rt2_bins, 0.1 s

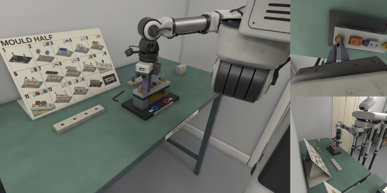R 546 -22 99, 0 1 -100, 41 -91 -1, 14. Base. Camera 138 403 418, 60 -62 -51, -70 -71 4

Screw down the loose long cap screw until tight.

0 128 128 128 128 128 136 222 128 128 128
